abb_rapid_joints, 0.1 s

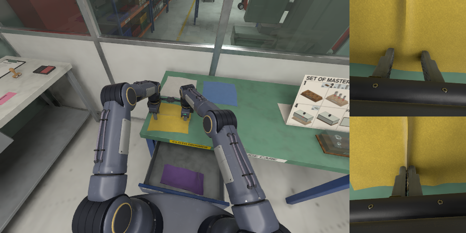R joints -23 87 -7 29 -12 71 -63, 639 49 863, 1 0 -100, 100 -1 1, 2. L joints 2 66 -6 55 -17 58 -85, 636 236 863, 0 0 -100, -100 0 0, 44. Torso joints 577. Base. Head 10 50. Camera 49 14 1586, 63 11 -77, 17 -98 0
T_ROB_R: MoveAbsJ [-22.9,87.3,-7.3,29.4,-12.2,70.9,-62.9], vmax, fine, tool0;
T_ROB_R: g_MoveTo 2.3;
T_ROB_L: MoveAbsJ [1.8,66.4,-6.0,55.0,-17.2,58.3,-85.2], vmax, fine, tool0;
T_ROB_L: g_MoveTo 44.4;
Set_torso [576.6];
Set_base [0.0,0.0,0.0];
Set_head [10.0,50.0];

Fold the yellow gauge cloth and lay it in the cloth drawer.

T_ROB_R: MoveAbsJ [-22.7,87.8,-7.3,29.4,-12.2,70.8,-63.0], vmax, fine, tool0;
T_ROB_R: g_MoveTo 3.3;
T_ROB_L: MoveAbsJ [2.0,66.7,-6.0,54.9,-17.2,58.0,-85.3], vmax, fine, tool0;
T_ROB_L: g_MoveTo 37.4;
Set_base [0.0,-0.1,0.0];
